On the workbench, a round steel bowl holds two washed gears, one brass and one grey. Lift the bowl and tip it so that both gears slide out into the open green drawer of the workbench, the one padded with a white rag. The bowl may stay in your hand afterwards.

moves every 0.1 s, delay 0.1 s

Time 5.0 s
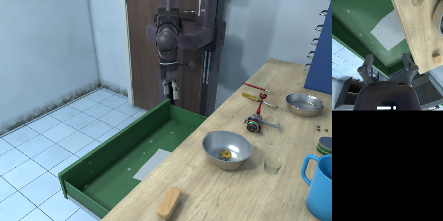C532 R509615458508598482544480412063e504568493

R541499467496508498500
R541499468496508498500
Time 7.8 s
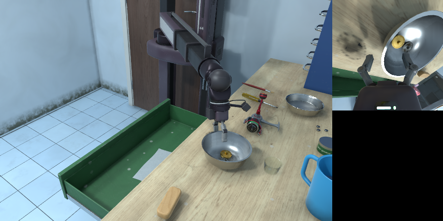C532 R549637426507595469518468407063e542591466

R499500503500500500462
R499500505500500500460
R499500504500500500460
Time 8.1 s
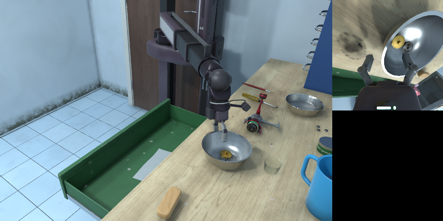C532 R549637426507595469518469407061e541591466

R500500501500500500460
R500500500500500500460
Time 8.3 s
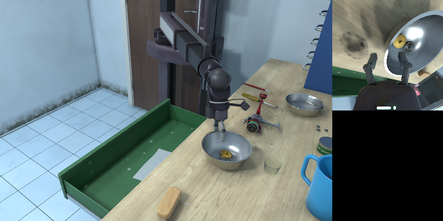C532 R548637427507595469518469407041e541591467

R500500500500500500472
hold
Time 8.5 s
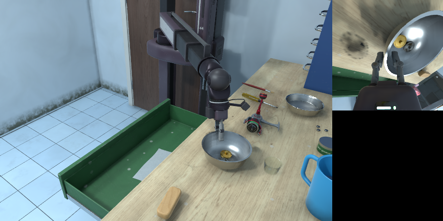C532 R548637427507595469518469407013e541591467

hold
hold
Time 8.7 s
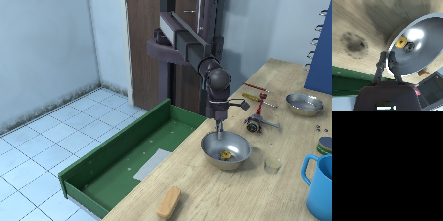C532 R548637427507595469518468407004e541591467

hold
hold
R499498500
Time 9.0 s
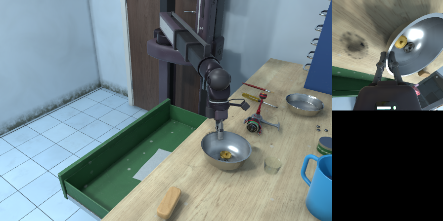C532 R548637427506595469518468407004e541591467

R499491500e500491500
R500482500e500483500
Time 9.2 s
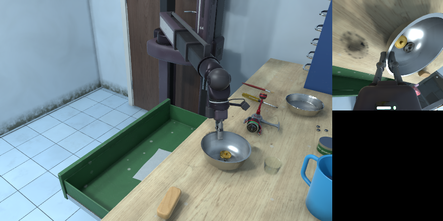C532 R548636427506595470518469407004e541590467

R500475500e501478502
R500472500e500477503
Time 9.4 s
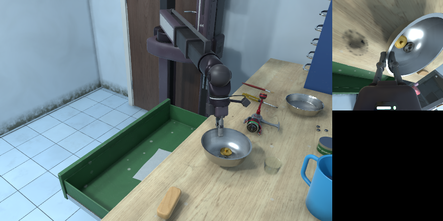C532 R548632427506595470518469407005e541587467

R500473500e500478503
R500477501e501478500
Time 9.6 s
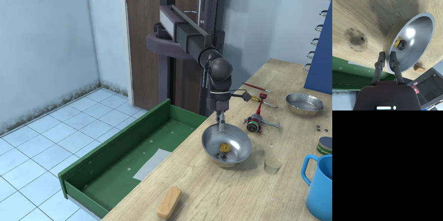C532 R548627427507595469518468407011e541582467

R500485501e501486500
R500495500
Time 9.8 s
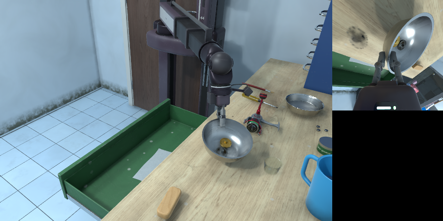C532 R548623427506595470518469407010e541577467

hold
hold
